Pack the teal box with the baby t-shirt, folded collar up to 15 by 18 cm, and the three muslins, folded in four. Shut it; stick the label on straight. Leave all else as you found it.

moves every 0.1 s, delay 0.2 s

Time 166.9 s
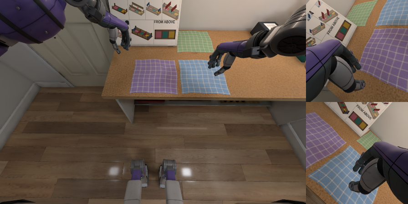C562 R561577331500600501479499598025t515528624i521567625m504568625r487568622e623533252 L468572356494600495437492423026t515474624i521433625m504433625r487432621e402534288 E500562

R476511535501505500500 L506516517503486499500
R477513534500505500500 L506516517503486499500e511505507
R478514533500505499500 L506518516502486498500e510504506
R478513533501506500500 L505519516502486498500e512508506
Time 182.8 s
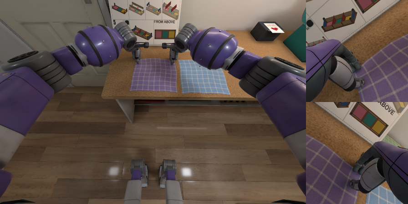C562 R529608379500600499501501600022t515529624i521566625m504568625r488568622e577553296 L478608380500600499499499400024t515472624i521433625m504432625r488432622e429551299 E500562

R500501499 L500502499m500501500
Rt500501500i500498500m500497500r500498500 L500502499t500499500i500502500m500502500r500502500
R500502499t501506499m500499500r500495500
R500502499t501511497i500496499m500498499 L500502498r500501500
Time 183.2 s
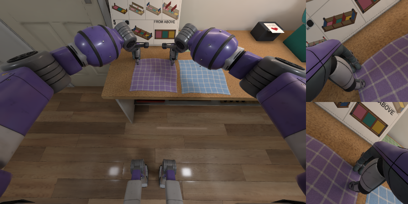C562 R529608378500600499501501600025t515527624i521567625m504567625r488567622e577553296 L478608380500600499499499400025t515473625i521433626m504433625r488433622e428551298 E500562

Rt501515496i500494498m500497498r500496500 Li500503500
R500501499t501509498i500495499m500497499
Rt499491502i500502501m500500501r500503500 Li500504499
R500500499i500505502r500504500
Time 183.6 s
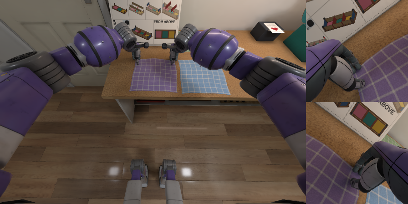C562 R529608378500600499502501600012t516537622i521563624m504565624r488563622e577553296 L477607380500600499499499400023t515472625i521433626m504435625r488434622e428551298 E500562

Rt499491502i500503501m500500501r500502500 Lt500499499i500504499r500502500
Rt500499501i500502501m500501501r500498500 L501502499t500498500i500502500
R500501500t501505499i500499500m500499500r500495500 Lt500494498i500503499m500501499r500506500
Rt501510498i500496499m500498499 Lt501489497i499506498m500503499
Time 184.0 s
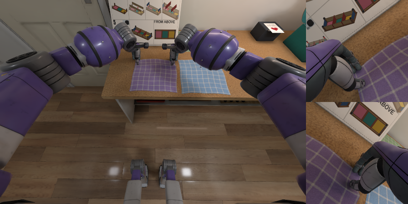C562 R529608378500600499502501600019t515530624i521563625m504565625r488565622e578553296 L477608380500600499499499400022t515472625i521435625m504435625r488434622e428551298 E500562

Rt501508498r500497500 L500502499t501488497i499507498m500504499
Rt500503500i500498500 L500501499
R500501499t499492502i500503501m500501501r500504500 L500500499t499508502i500496501m500499501r500495500
Ri500504501 L500500499i501494502m500497502r500495500
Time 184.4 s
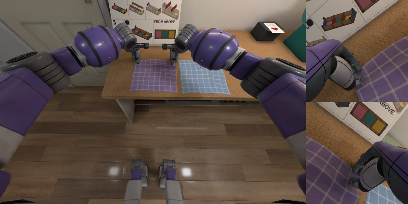C562 R529608378500600499502501600009t516538622i521561624m504563624r488560622e578553295 L478608379500600499499499400008t516462622i521440624m504437624r488440622e428551298 E500562

Ri500504501
Ri500504501 Li501497501
Rt500497500 Lt500502501i500497501m500498501
hold
